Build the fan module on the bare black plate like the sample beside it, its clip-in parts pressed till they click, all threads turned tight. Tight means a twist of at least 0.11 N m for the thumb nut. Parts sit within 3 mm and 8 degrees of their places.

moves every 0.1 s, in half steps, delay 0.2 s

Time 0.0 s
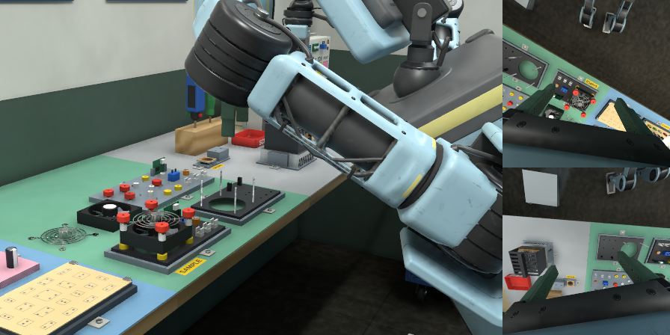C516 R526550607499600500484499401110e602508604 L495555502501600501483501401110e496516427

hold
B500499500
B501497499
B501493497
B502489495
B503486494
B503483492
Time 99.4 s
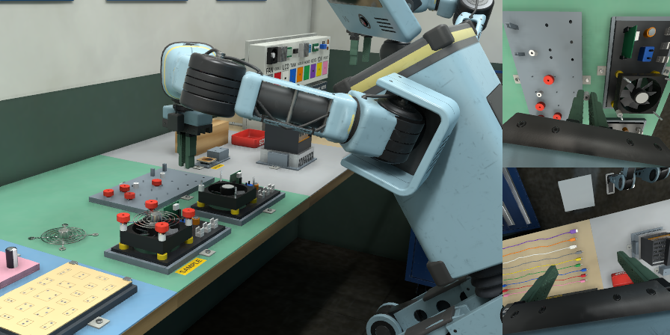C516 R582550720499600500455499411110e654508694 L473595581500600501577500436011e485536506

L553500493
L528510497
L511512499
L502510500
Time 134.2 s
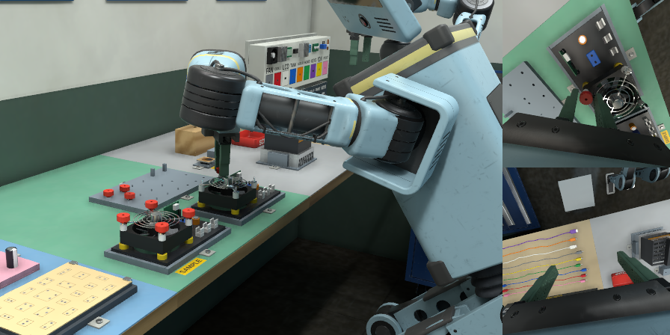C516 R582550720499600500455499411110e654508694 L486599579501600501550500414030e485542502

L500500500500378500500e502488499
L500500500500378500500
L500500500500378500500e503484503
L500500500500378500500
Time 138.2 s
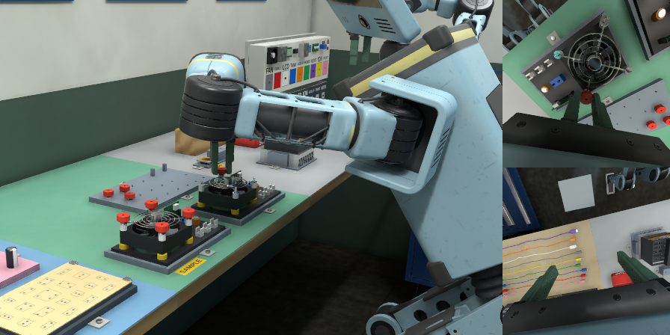C516 R582550720499600500455499411110e654509694 L486599579500600501402501480021e484547502

hold
L500500500500450500510
L500500500500400500509e502488500
L500500500500380500500
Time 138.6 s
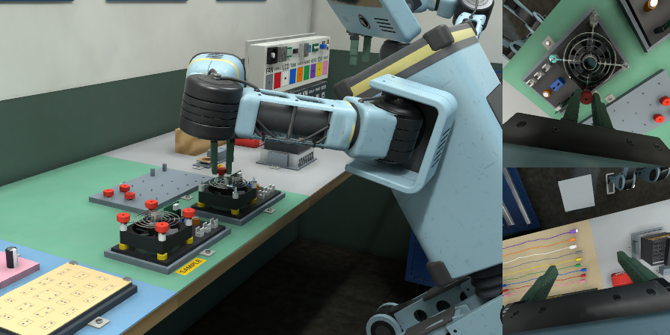C516 R582550720499600500455499411110e654509694 L486599579500600501405501469021e484546502

L500498500500380500500
L500500500500378500500e501490502
L500500500500378500500
L500500500500380500500
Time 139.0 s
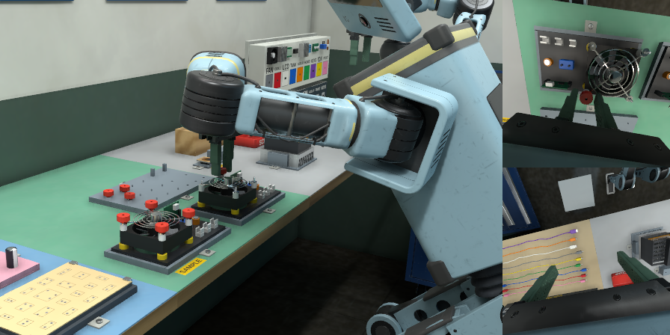C516 R582550720499600500455499411110e654508694 L486599579500600500464500407030e484544502

L500500500502380500500e502492499
L500500500502378500500
L500500498500378500500e503486497
L500498500500380500500
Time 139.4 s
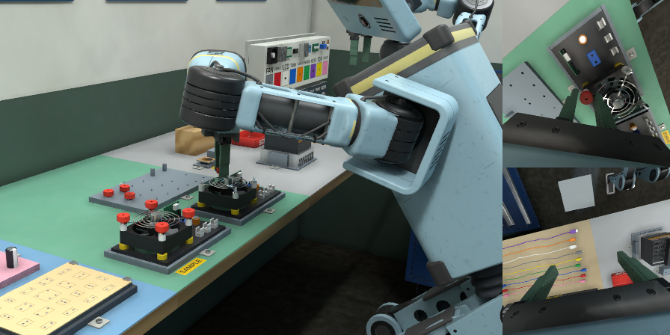C516 R582550720499600500455499411110e654509694 L486599579500600501550500414030e485542502

L500500500500378500500
L500502500500378500500e503488497
L500500500502378500500
L500498500502380500500
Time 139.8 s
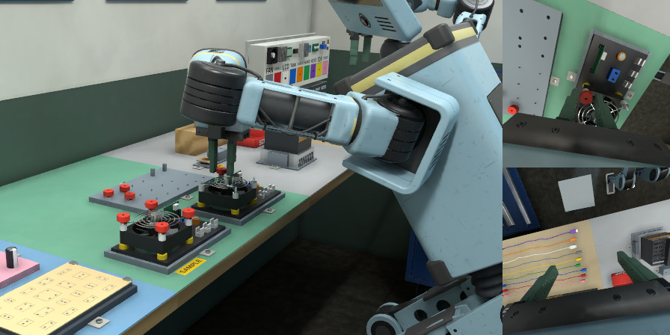C516 R582550720499600500455499411110e654508694 L486599579500600500599500486030e485540502

L500500500500380500500e503484503
L500500500500378500500
L500498500500378500500
L500500500500378500500e502490500
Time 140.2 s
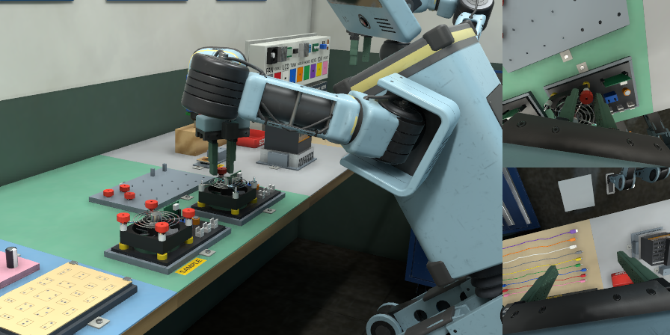C516 R582550720499600500455499411110e654509694 L486599579500600500573500568030e486537502

L498500500500380500500
L500500500500380500500e504484501
L500500500500378500500
L500500500500378500500e506480501
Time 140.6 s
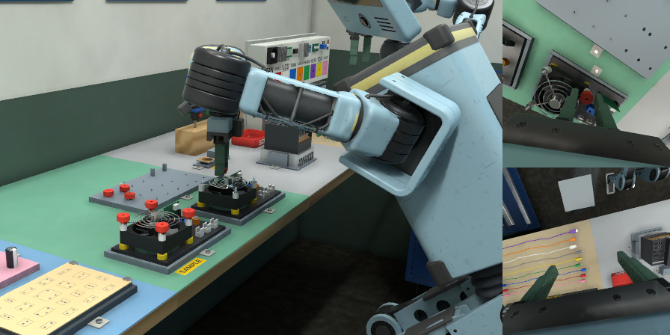C516 R582550720499600500455499411110e654508694 L486599579501600500493500600030e486535503

L500500500500396500486
L500500500500478500500
L500500500500568500500
L500500500500612500500
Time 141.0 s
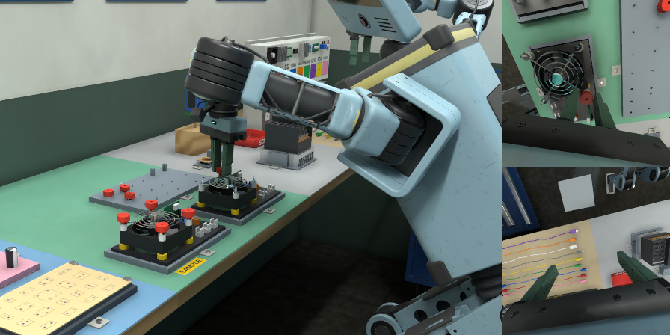C516 R582550720499600500455499411110e654508694 L486599579500600500437500578021e487532503

L500500500500622500500e497512497
L500500500500622500500
L500500500500622500500
L500500500500622500500e498510500
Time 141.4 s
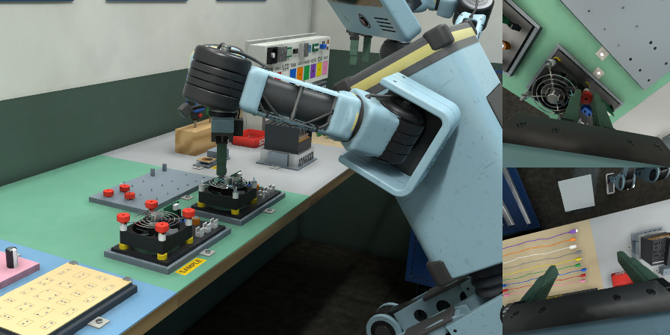C516 R582550720499600500455499411110e654508694 L486599579500600501518499598020e486535503

L500500500500620500500
L500500500500620500500
L500500500500622500500e498510501
L500500498500622500500
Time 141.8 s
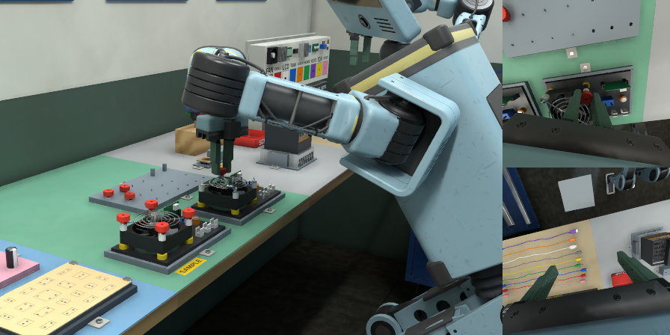C516 R582550720499600500455499411110e654509694 L486599579500600501588499547020e486538502

L500500498500622500500
L500500500500620500500e498508500
L500500500500620500500
L500500500500622500500
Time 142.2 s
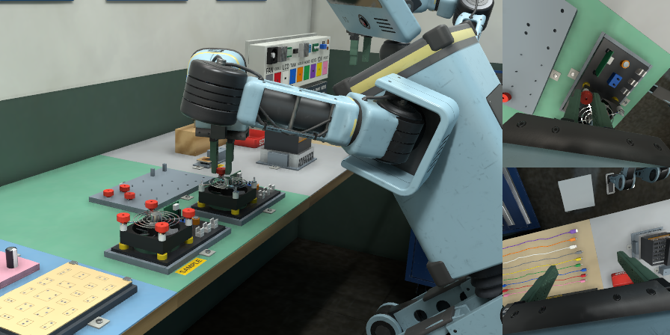C516 R582550720499600500455499411110e654508694 L486599579501600501592500461020e485541502

L500500500500622500500e498510500
L500500500500622500500
L500500500500620500500
L500500500500620500500e498510500
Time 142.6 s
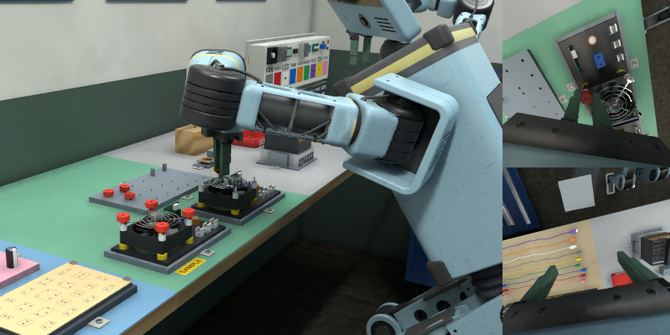C516 R582550720499600500455499411110e654508694 L486599579501600501527500404020e485543502

L500500500500622500500
L500500500500622500500e500502502
L500500500500622500500
L500500502500622500500
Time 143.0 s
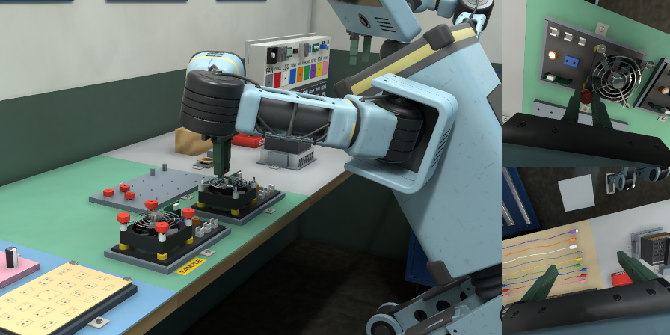C516 R582550720499600500455499411110e654508694 L486599579501600500442501419020e484545502

L502500500500612500500
L502500500500572500500e500500500
hold
L502500500500504500500
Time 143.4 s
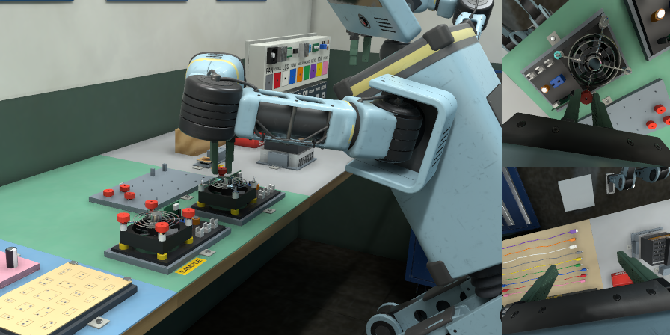C516 R582550720499600500455499411110e654508694 L486599579501600500402501480020e484546502

hold
L502500500500492500510
L502500500500450500509
L500500500500406500500
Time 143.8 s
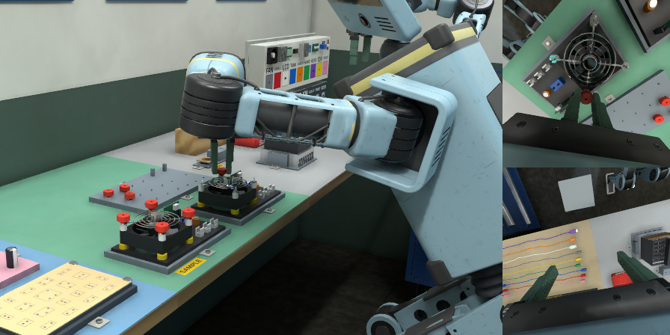C516 R582550720499600500455499411110e654508694 L486599579501600500402501480026e484546502

L498500500500384500500e502490500
L498500500500378500500
L500500500500378500500
L500500500500378500500e502490500
